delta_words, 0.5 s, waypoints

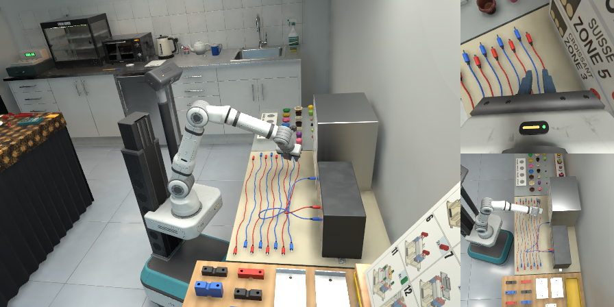R 215 843 1393, 27 82 49, 87 0 -49, 21. Base. Camera 909, -5 49 87, 99 11 0

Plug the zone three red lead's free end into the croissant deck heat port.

R right 40 down 27 away 96 ccw 17
